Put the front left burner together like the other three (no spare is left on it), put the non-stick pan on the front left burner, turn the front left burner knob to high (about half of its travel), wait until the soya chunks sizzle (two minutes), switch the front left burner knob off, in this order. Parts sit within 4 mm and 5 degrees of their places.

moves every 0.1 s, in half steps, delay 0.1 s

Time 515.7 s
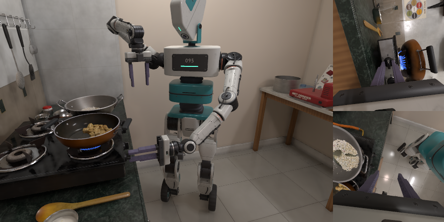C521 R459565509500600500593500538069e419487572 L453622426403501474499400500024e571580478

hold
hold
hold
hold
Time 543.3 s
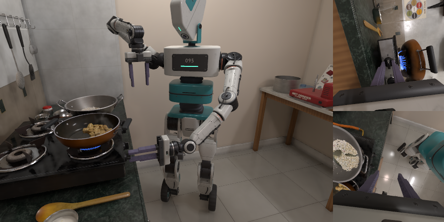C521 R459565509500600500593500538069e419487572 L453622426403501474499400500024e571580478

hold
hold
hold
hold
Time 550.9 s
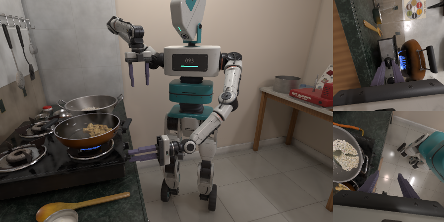C521 R459565509500600500593500538069e419487572 L453622426403501474499400500024e571580478

hold
hold
hold
hold
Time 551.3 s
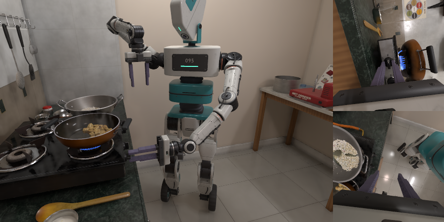C521 R459565509500600500593500538069e419487572 L453622426403501474499400500024e571580478

hold
hold
hold
hold
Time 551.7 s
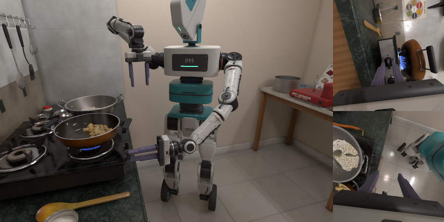C521 R459565509500600500593500538069e419487572 L453622426403501474499400500024e571580478

hold
hold
hold
hold
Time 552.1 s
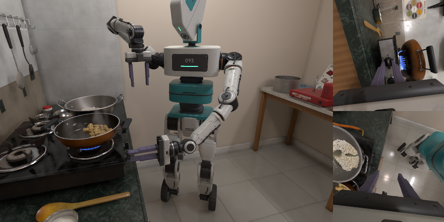C521 R459565509500600500593500538069e419487572 L453622426403501474499400500024e571580478

hold
hold
hold
hold
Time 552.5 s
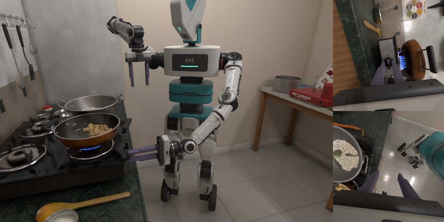C521 R459565509500600500593500538069e419487572 L453622426403501474499400500024e571580478

hold
hold
hold
hold
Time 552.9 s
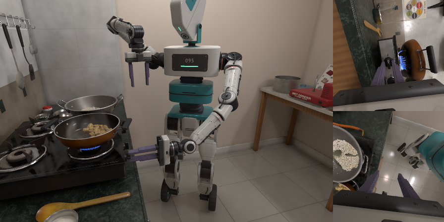C521 R459565509500600500593500538069e419487572 L453622426403501474499400500024e571580478

hold
hold
hold
hold
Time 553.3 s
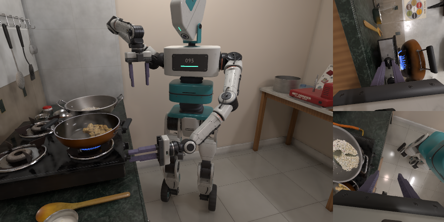C521 R459565509500600500593500538069e419487572 L453622426403501474499400500024e571580478

hold
hold
hold
hold
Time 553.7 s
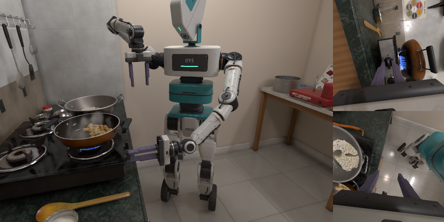C521 R459565509500600500593500538069e419487572 L453622426403501474499400500024e571580478

hold
hold
hold
hold
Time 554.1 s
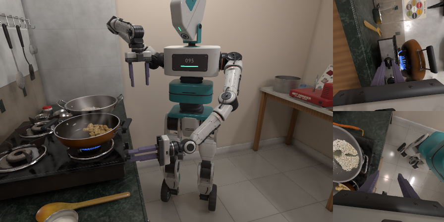C521 R459565509500600500593500538069e419487572 L453622426403501474499400500024e571580478

hold
hold
hold
hold
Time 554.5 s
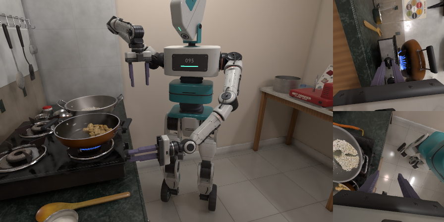C521 R459565509500600500593500538069e419487572 L453622426403501474499400500024e571580478

hold
hold
hold
hold
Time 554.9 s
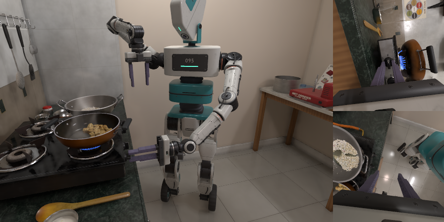C521 R459565509500600500593500538069e419487572 L453622426403501474499400500024e571580478

hold
hold
hold
hold
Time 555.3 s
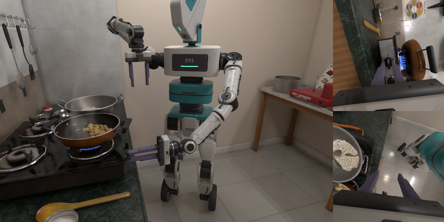C521 R459565509500600500593500538069e419487572 L453622426403501474499400500024e571580478

hold
hold
hold
hold
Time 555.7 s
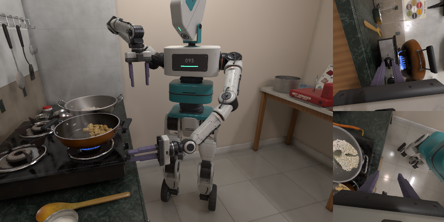C521 R459565509500600500593500538069e419487572 L453622426403501474499400500024e571580478

hold
hold
hold
hold
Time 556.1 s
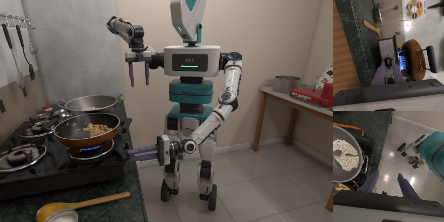C521 R459565509500600500593500538069e419487572 L453622426403501474499400500024e571580478

hold
hold
hold
hold
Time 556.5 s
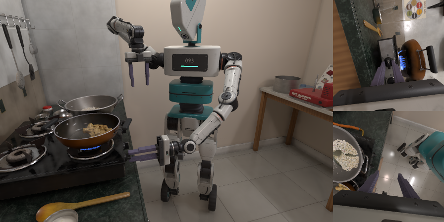C521 R459565509500600500593500538069e419487572 L453622426403501474499400500024e571580478

hold
hold
hold
hold
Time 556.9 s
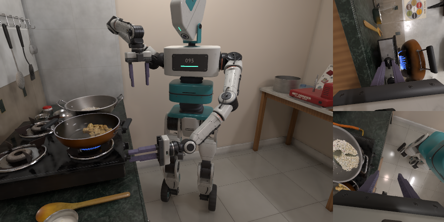C521 R459565509500600500593500538069e419487572 L453622426403501474499400500024e571580478

hold
hold
hold
hold
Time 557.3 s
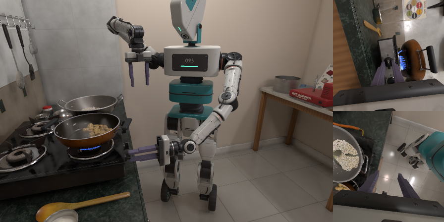C521 R459565509500600500593500538069e419487572 L453622426403501474499400500024e571580478

hold
hold
hold
hold
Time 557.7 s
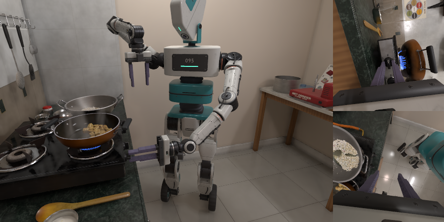C521 R459565509500600500593500538069e419487572 L453622426403501474499400500024e571580478

hold
hold
hold
hold
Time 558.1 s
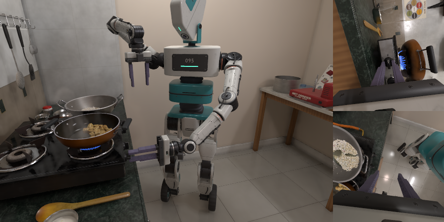C521 R459565509500600500593500538069e419487572 L453622426403501474499400500024e571580478

hold
hold
hold
hold
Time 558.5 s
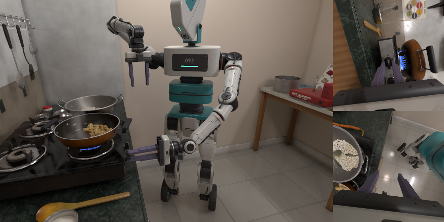C521 R459565509500600500593500538069e419487572 L453622426403501474499400500024e571580478

hold
hold
hold
hold
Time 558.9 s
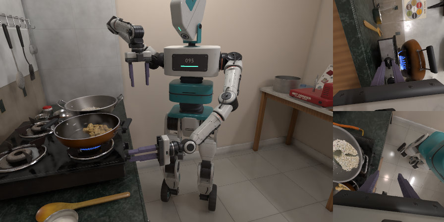C521 R459565509500600500593500538069e419487572 L453622426403501474499400500024e571580478

hold
hold
hold
hold
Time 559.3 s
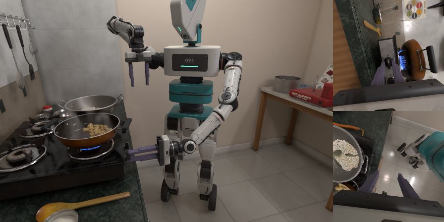C521 R459565509500600500593500538069e419487572 L453622426403501474499400500024e571580478

hold
hold
hold
hold
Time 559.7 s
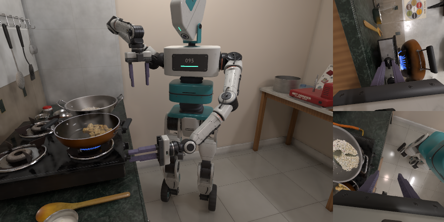C521 R459565509500600500593500538069e419487572 L453622426403501474499400500024e571580478

hold
hold
hold
hold
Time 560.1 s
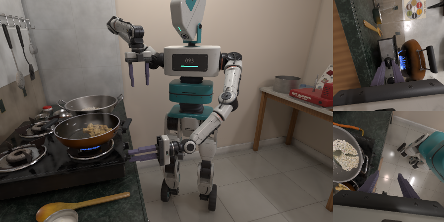C521 R459565509500600500593500538069e419487572 L453622426403501474499400500024e571580478

hold
hold
hold
hold
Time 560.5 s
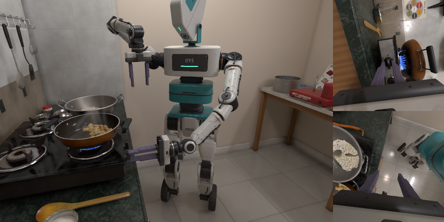C521 R459565509500600500593500538069e419487572 L453622426403501474499400500024e571580478

hold
hold
hold
hold
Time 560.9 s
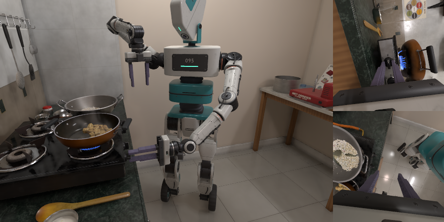C521 R459565509500600500593500538069e419487572 L453622426403501474499400500024e571580478

hold
hold
hold
hold
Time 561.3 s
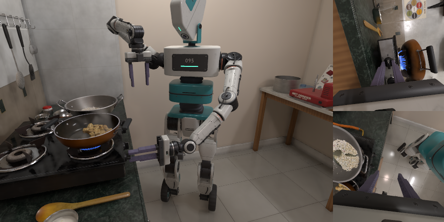C521 R459565509500600500593500538069e419487572 L453622426403501474499400500024e571580478

hold
hold
hold
hold
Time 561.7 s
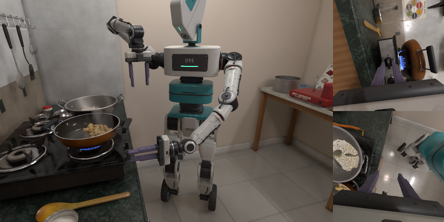C521 R459565509500600500593500538069e419487572 L453622426403501474499400500024e571580478

hold
hold
hold
hold
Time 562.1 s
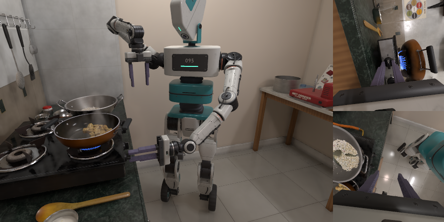C521 R459565509500600500593500538069e419487572 L453622426403501474499400500024e571580478

hold
hold
hold
hold
